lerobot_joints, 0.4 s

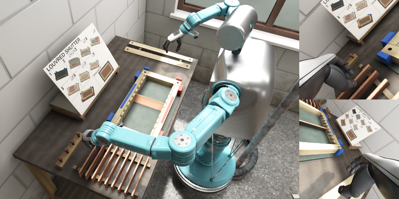R joints 114 76 -104 135 71 -55 35, 442 -240 122, 0 0 -100, 86 50 0, 49, tips 15 14 124, 21 79 126, 4 79 125. L joints 118 76 -118 79 100 -45 -6, 556 524 83, -5 0 -100, -99 10 5, 15, tips 15 -32 125, 22 -62 125, 4 -62 125. Torso joints 229. Base. Camera 192 948 1040, 19 -62 -76, -93 -36 7
{"right_j1.pos": 114.2, "right_j2.pos": 76.3, "right_j3.pos": -103.8, "right_j4.pos": 134.7, "right_j5.pos": 71.3, "right_j6.pos": -54.8, "right_j7.pos": 34.6, "right_grip.pos": 51, "right_thumb_x.pos": 15.4, "right_thumb_y.pos": 14.5, "right_thumb_z.pos": 124.2, "right_index_x.pos": 21.3, "right_index_y.pos": 78.7, "right_index_z.pos": 125.7, "right_middle_x.pos": 4.4, "right_middle_y.pos": 78.9, "right_middle_z.pos": 125.4, "left_j1.pos": 118.1, "left_j2.pos": 75.7, "left_j3.pos": -118.3, "left_j4.pos": 78.8, "left_j5.pos": 99.8, "left_j6.pos": -45.0, "left_j7.pos": -5.7, "left_grip.pos": 16, "left_thumb_x.pos": 14.7, "left_thumb_y.pos": -31.8, "left_thumb_z.pos": 124.7, "left_index_x.pos": 21.7, "left_index_y.pos": -62.3, "left_index_z.pos": 125.3, "left_middle_x.pos": 4.5, "left_middle_y.pos": -61.7, "left_middle_z.pos": 125.3, "t1.pos": 228.9, "forward.pos": 0.0, "left.pos": 0.0, "turn_left.pos": 0.0}

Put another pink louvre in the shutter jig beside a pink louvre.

{"right_j1.pos": 114.2, "right_j2.pos": 76.3, "right_j3.pos": -103.8, "right_j4.pos": 134.7, "right_j5.pos": 71.3, "right_j6.pos": -54.9, "right_j7.pos": 34.6, "right_grip.pos": 52, "right_thumb_x.pos": 15.5, "right_thumb_y.pos": 14.1, "right_thumb_z.pos": 124.2, "right_index_x.pos": 21.3, "right_index_y.pos": 78.2, "right_index_z.pos": 125.7, "right_middle_x.pos": 4.4, "right_middle_y.pos": 78.5, "right_middle_z.pos": 125.3, "left_j1.pos": 116.2, "left_j2.pos": 76.0, "left_j3.pos": -117.3, "left_j4.pos": 74.9, "left_j5.pos": 99.7, "left_j6.pos": -41.5, "left_j7.pos": -4.1, "left_grip.pos": 16, "left_thumb_x.pos": 14.8, "left_thumb_y.pos": -31.1, "left_thumb_z.pos": 124.7, "left_index_x.pos": 21.6, "left_index_y.pos": -62.3, "left_index_z.pos": 125.2, "left_middle_x.pos": 4.5, "left_middle_y.pos": -61.7, "left_middle_z.pos": 125.3, "t1.pos": 228.9, "forward.pos": 0.1, "left.pos": 0.0, "turn_left.pos": 0.0}
